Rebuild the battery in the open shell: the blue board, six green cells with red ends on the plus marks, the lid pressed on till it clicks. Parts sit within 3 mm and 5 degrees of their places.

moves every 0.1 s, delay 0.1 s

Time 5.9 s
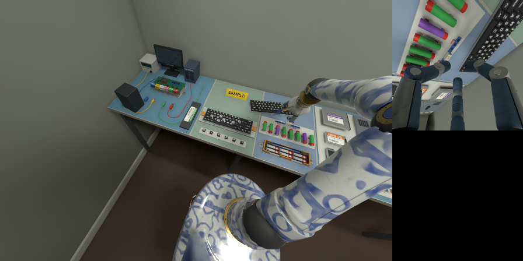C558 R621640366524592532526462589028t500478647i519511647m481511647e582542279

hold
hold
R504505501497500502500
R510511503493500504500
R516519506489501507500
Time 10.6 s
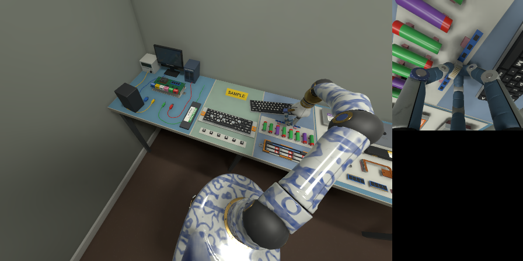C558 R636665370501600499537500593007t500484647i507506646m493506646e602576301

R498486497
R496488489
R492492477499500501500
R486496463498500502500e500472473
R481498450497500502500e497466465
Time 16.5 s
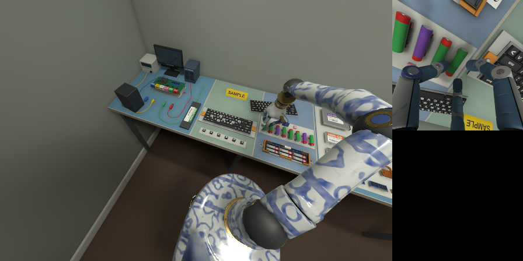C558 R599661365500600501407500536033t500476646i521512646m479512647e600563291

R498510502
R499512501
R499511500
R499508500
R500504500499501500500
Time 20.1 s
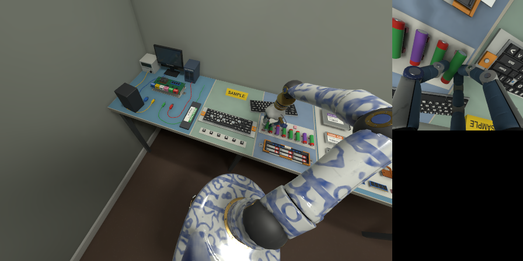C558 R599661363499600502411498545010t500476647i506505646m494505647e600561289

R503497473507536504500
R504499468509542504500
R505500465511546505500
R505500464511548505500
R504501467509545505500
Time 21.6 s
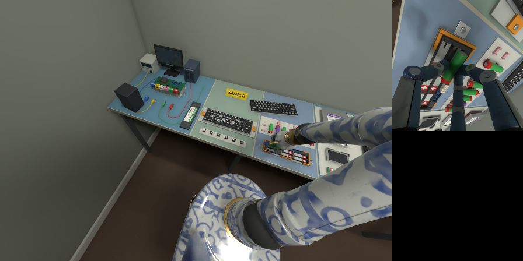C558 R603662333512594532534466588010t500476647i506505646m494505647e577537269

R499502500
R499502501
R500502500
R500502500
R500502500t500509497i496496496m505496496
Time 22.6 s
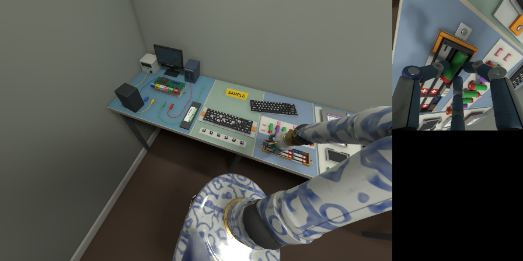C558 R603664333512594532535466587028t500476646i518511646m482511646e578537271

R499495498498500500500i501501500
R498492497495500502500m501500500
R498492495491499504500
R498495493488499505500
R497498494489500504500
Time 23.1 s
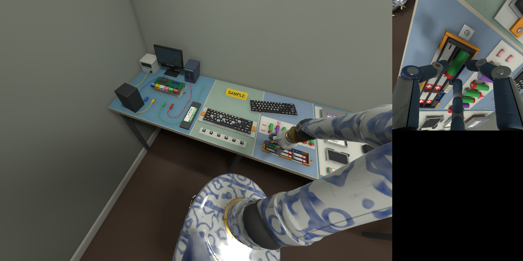C558 R602661331509597522535476590034t500475646i521513647m478513646e578537269

R497500496493500503500e506503502
R499502498496500502500e507503501
R500505499
R500508500
R500509500
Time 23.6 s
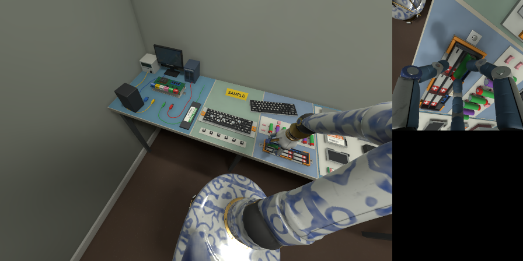C558 R601662329505599513536487592034t500475646i521513646m478513646e581538270

R500508500
R501507500
R501506500
Rm499501502
Ri501501502
hold
R500505500
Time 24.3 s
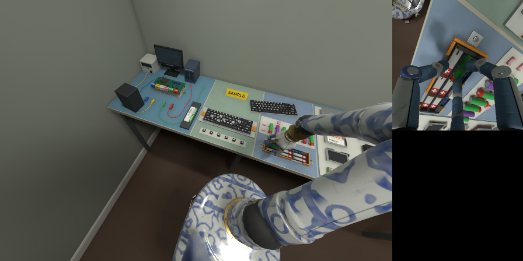C558 R601664329505599514536486592032t500475646i521511646m480511645e582539272

R500501500i501502502m498502502
R500496501i501502502m498502503
R501490503500503500500i501502502
R501485505500508501500i500500501m499500500
R502488511499516502500i499499499m501499499
R504494517498523502500
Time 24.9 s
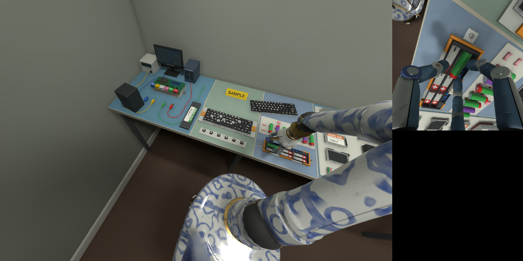C558 R602659330505599513542486590035t500475646i522513648m478513648e579538270

R506498524498533503500
R507499529499541504500m500500499
R508500534499547504500
R508501535498549504500e504517531
R508501533498547504500
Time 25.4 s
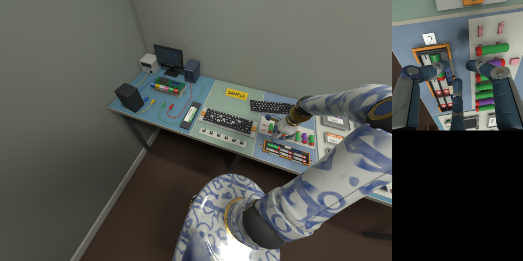C558 R605658344505600506590493544033t500475646i521512647m479512647e579542283

R508502530499543504500
R506504525499535503500
R505505518500526502500
R503504512500517501500
R501503507500509500500
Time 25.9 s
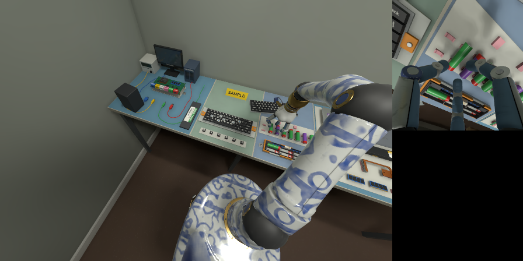C558 R609660359500600501596500472033t500475646i521512647m479512646e581552296

R501502502500504500500
hold
hold
hold
R501503500
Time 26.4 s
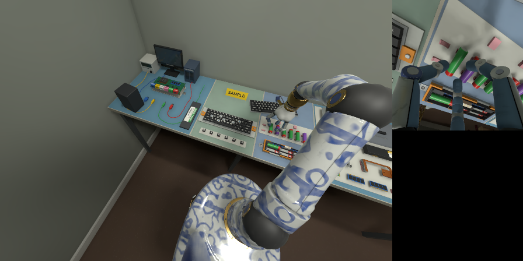C558 R609660360500600500593500464033t500475646i521512647m479512646e581553298

R502507500
R502510500
R502512499500501500500
R501511499
R500508500
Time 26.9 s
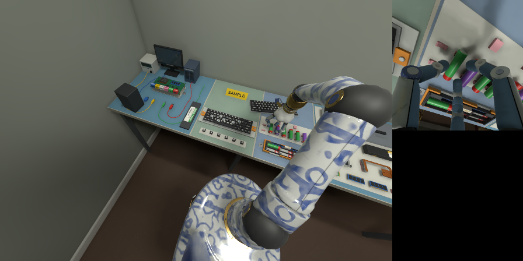C558 R610665360500600500593500463033t500475646i521512647m479512646e582555300

R500504500
hold
hold
Rt500502500i498499500m502499500
Rt500505500i496497500m504498500
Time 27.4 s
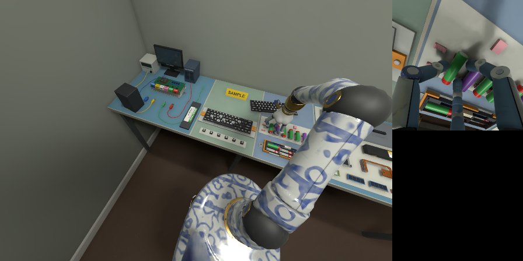C558 R610667360500600500593500463033t500475646i521512647m479512646e582556301

hold
Rt500505500i495497500m504498500
Rt500499500i495498500m504498500
Ri495497500
Ri495497499m504497500
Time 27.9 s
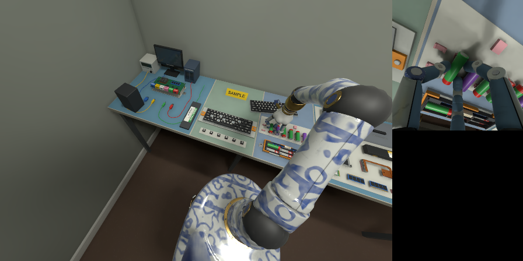C558 R610667360500600500593500463024t500478647i516510647m483510646e582556301

Ri495496499m504497500
Ri499499499m504497500
Rm504497500
Ri501500500m505497500
Rm505497499
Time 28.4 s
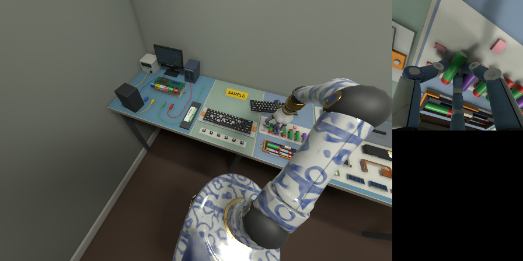C558 R610667360500600500593500463019t500476647i512508646m488508647e582556301

Rm506496499
Rm506496499
Rm505495499
Rt500503499i498499499m503497498
Rt500506498i494496497m506494495
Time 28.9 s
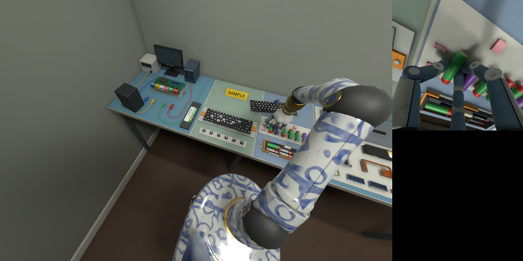C558 R610667360500600500593500463017t500476647i513508647m492507648e582556301

Rt500510496i490494494m510492492
Rt500511496i490494494m511491492
hold
hold
R500494500i494495497
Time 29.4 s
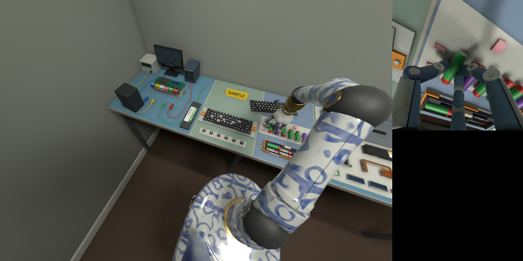C558 R610667360500600500593500463011t500477647i508506644m495506646e582556301

R500488499500499500500
R499484496500494499500
R497482491501488497500
R495487485502481496500
R494493480502474494500
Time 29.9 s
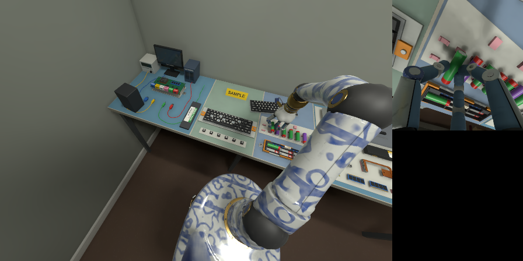C558 R609661358502600501596498472010t500477647i508505644m495506645e580552297

R493497474503465492500e494480473
R491499468504457490500e493478467
R490499464505453489500e491478464
R490500464505452489500
R491501466504455490500
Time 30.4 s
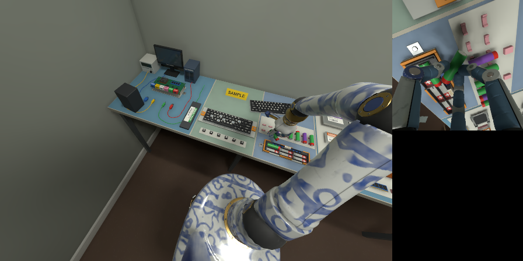C558 R605659344514598515589481541010t500477647i508505644m496505645e576540281

R492502470503461492500
R494504476502469493500
R496507483502477495500
R497507490501486497500
R499505495500493499500
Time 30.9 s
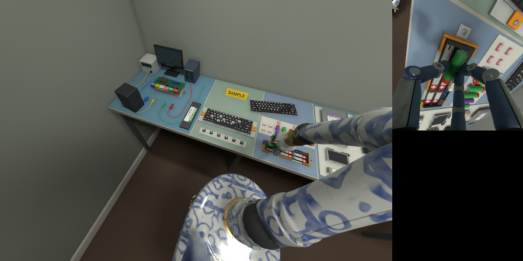C558 R601660329513594531541467585010t500477647i508505644m496505645e575535267

R499503498500497500500
hold
hold
hold
R500500500500502500500
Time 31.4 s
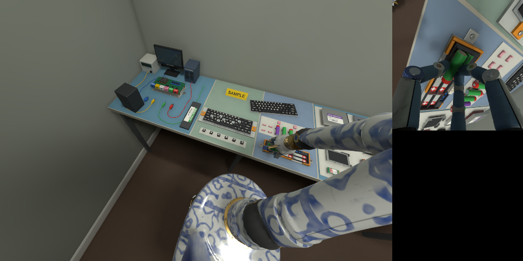C558 R601662328512594532534466588010t500477647i508505644m496505645e576535266

R500500500500503500500
R500501500500502500500
R501503500500502500500
R500503500
R500502500
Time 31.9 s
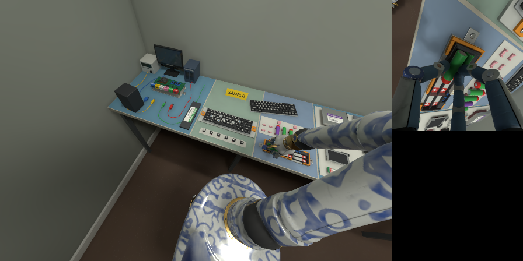C558 R601663328513594532537466586010t500477647i508505644m496505645e575535268

R500502500t500507497i498498498m502496497
Rt500502499i507503501m491502500
R500500500t500499500i513507502m484506501
R500500499i514507503m483507502
R500500499t500498500i509505502
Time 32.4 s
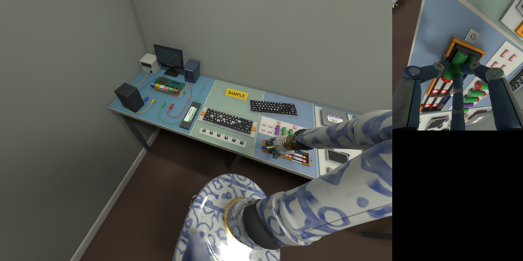C558 R601664328513594532538466586021t500477647i515509646m487508645e575536269

R500499499m495503501
R499495498498500501500
R498492497495499502500
R498492495490498504500
R497494493488498505500
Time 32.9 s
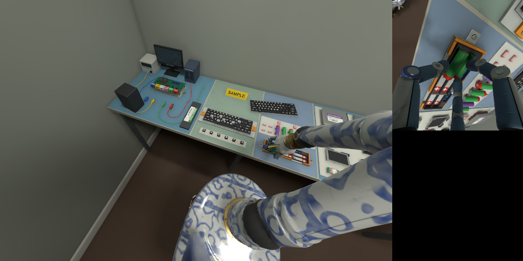C558 R600661326511596526537471588033t500475647i521512647m479513647e576535267

R498497495490498504500e510504498
R498500497493499503500
R499503498
R500505499
R500507500
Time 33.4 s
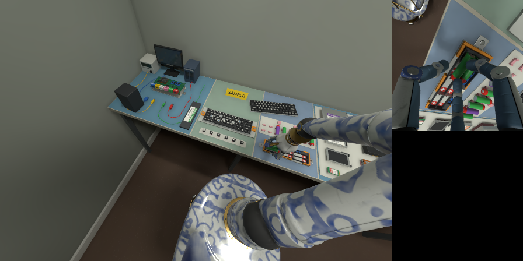C558 R599661324505599513537486592033t500475647i521512647m479513647e580537266

R500509500
R500509500
R500508500m500501500
hold
Ri500502501
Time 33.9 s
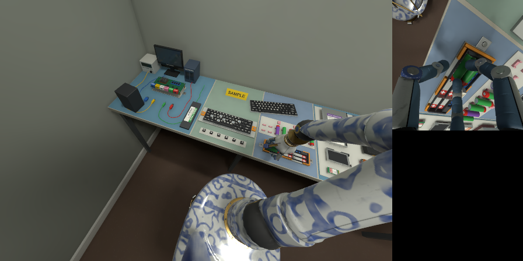C558 R599663324506599514537485592032t500475647i521511646m479511646e581538268

hold
Ri500503502m500502502
R500505501
R500501501
R500496501i501503502
R502490503499503501500
R505486505499508501500i501500500
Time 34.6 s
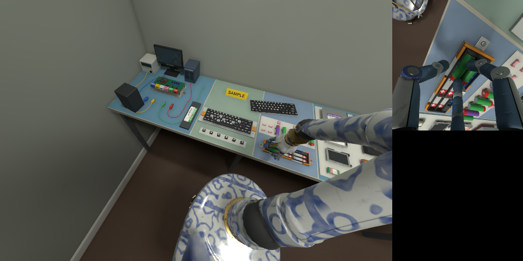C558 R599662324505599513537486592034t500475647i521513647m478513647e580537267

R510488511499515502500i500499499m500499499
R514493517499523502500
R519498523499533503500
R524500528499541504500
R528500532498546504500e515518528
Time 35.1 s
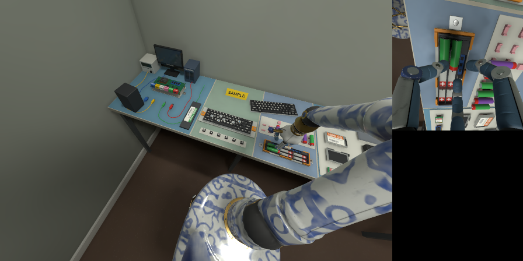C558 R607658333505599509574490566033t500475647i521513647m479512646e581539271

R530500534498549504500
R529501532499548504500
R525503529499543503500
R520504523499535503500
R515505518500526502500
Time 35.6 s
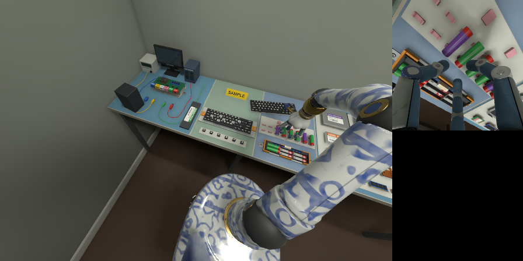C558 R622659350502600501599499486033t500475647i521513647m478512646e588550288

R510504511500517501500
R505503506500509500500
R502501503
hold
hold
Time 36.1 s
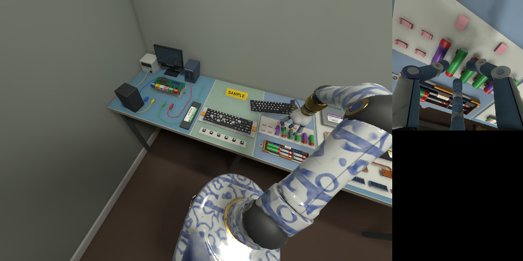C558 R626660354500600501593500464033t500475647i521513647m478512646e590556294

R501503499500500500500
R502507499
R502510499
R501512499
R501511499
R500508500
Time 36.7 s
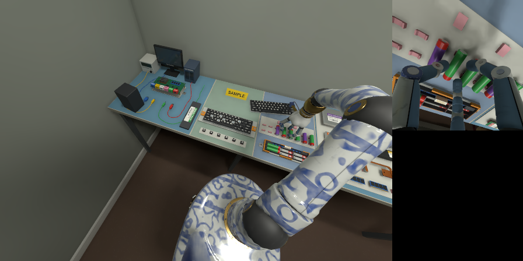C558 R627664354500600500593500464033t500475647i521513647m478512646e591558295

R500504500
hold
hold
Rt500503500i498499500m502499500
Rt500505500i496498500m504498500
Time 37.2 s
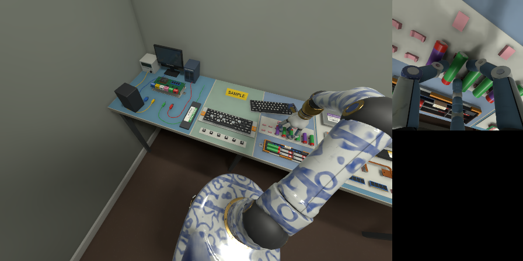C558 R627667354500600500593500464033t500475647i521512646m478512646e592559295

hold
Rt500499500i496498500m504498500
Rt500499500i496498500m504498500
Ri496497500m504498500
Ri496497500m504498500
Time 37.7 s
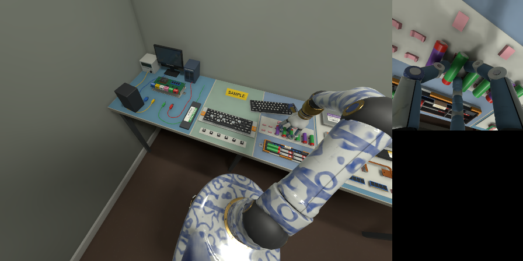C558 R627667354500600501593500464025t500477647i517510647m483510646e592559295

Ri496497500m504498500
Ri495497500m504497500
Ri495497500m504497500
Ri495497499m505497499
Ri499498499m505497499
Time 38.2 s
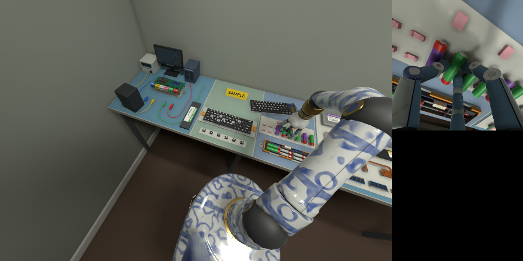C558 R627667354500600501593500464019t500476647i512508647m488508647e592559295

Rm505496499
hold
Rm505496499
Rm505496499
Rt500504499i497498499m503497498
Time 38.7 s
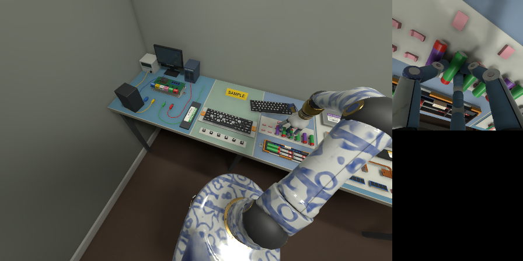C558 R627667354500600501593500464016t500475648i511507647m492506647e592559295

Rt500508497i493496496m506495495
Rt500511496i489493494m510492493
Ri490493494m510492493
Rt500511496
Ri493494496
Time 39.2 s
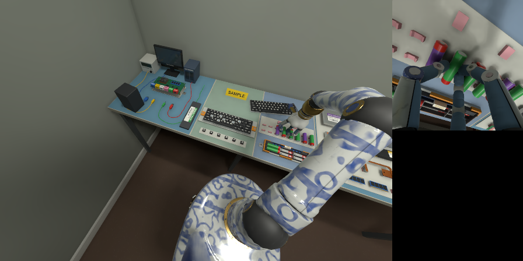C558 R627667354500600501593500464011t500476647i507505645m495506646e592559295

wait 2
R500494500
R499489499
R498484496500495499500
R498483493501489497500e497487487
R497487488502481495500
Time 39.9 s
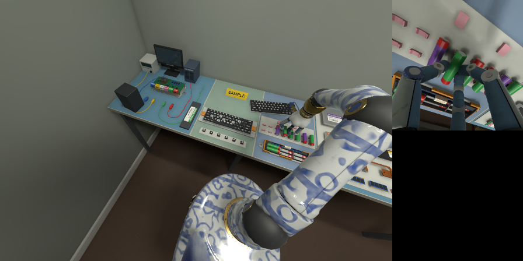C558 R626663353501600501594499467011t500476647i507505645m495506646e591556294

R495493483502473494500
R493496478503464492500m508491494
R492498473504457491500
R491499470505454490500
R491500470505452489500
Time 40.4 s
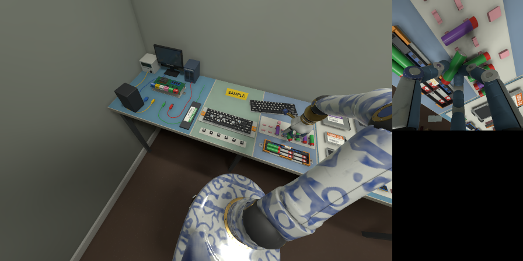C558 R624659343511599510596486523011t500476647i507505645m494505646e587546281

R491501472504455490500
R493502476503461491500e505494466
R495504481503469493500e509498472
R496506485502476495500e510501480
R498507491501485497500
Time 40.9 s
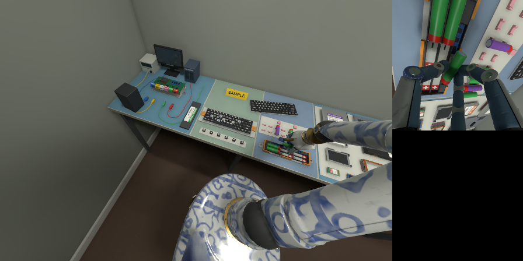C558 R619660329514595529548468581011t500476647i507505645m494505646e587540263

R499506496501493499500
hold
hold
hold
R500500500t500512495i495494496m507491494
R500501500500501500500
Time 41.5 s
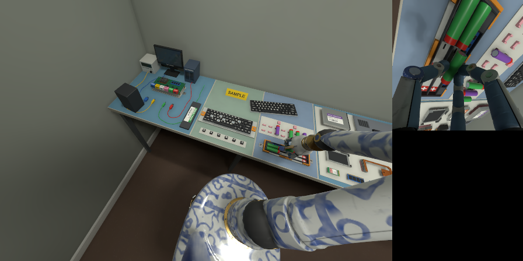C558 R618662327512594532535466587011t500476647i507505645m494505646e589541260

R500502500500502499500
R500502500
R500501500
R500501499t500509496i496496497m505493496
R500502500t500503499i499499499m502498499
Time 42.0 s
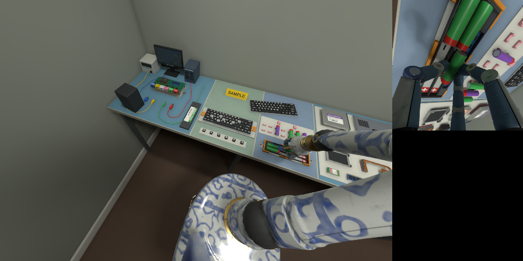C558 R618663327514594532536465587010t500476647i507505645m494505646e588540262

R500502500t500499500i501500500m499500500
Rt500499500i501501500m499501500
R499500499t500498500i502501500m498501500
Rt500498500i502501500m497501500
R500499499499500500500t500495499i507504500m493503500
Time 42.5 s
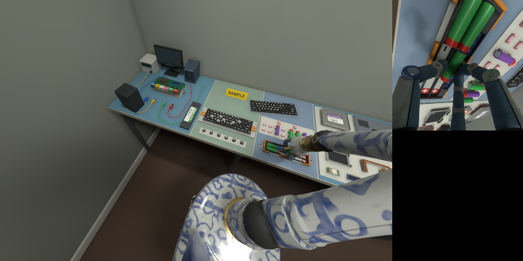C558 R618664327514594532536465587015t500474648i509506645m493506646e588541262

R500495498497500501500t500497500i511506501m487506501
R499491497495500502500t500500499
R498491495491499504500t500503500m491504501
R497494493488498506500t500505499
R498497494490498505500t500504500i502500500
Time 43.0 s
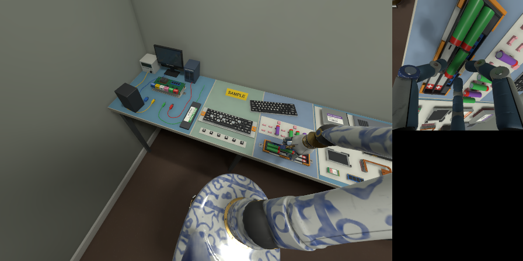C558 R618661324509597522537476590033t500472647i520512646m480512647e589540260

R498500496493499503500i501500500
R499503498
R500506500
R500508500
R499509500
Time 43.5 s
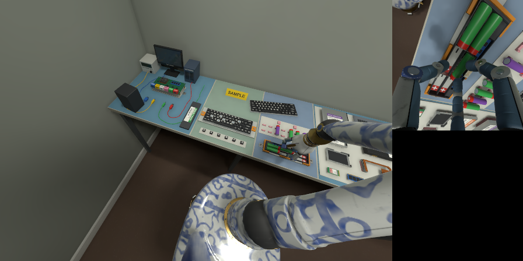C558 R617662323505599513536486592032t500476647i521512646m479512647e591542262

R499508500
R500507500i501501501
hold
Rm498501501
R500506500
Rm498501502
Ri502502502m498502502
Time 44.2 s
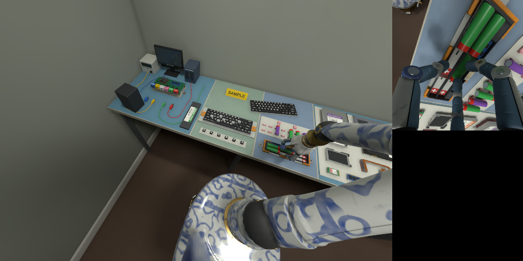C558 R617664323506599514536485592031t500476647i520511645m480511645e592543263

R500501500
R500497500m497502503
R502491503498497500500i503502502
R503486505497492499500i501500501m499500501
R504489510496485498500i499499500m501499499
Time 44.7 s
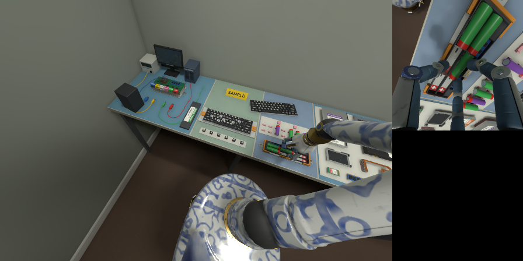C558 R617661323505599512533487594035t500476647i522513648m477514648e591542262

R506494515494478497500i499499499
R509498521491470496500e518517514
R511500527489462495500
R513500531488455494500
R513500533487452493500
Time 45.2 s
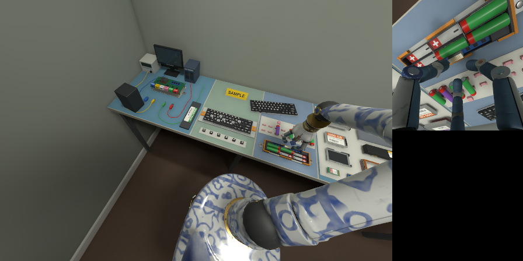C558 R622658334509600500477502597033t500476647i521512647m479512647e598549268

R512501532487454493500
R511501529488457494500
R509501524490465495500
R507502518493473495500e504514516
R505504512496481496500
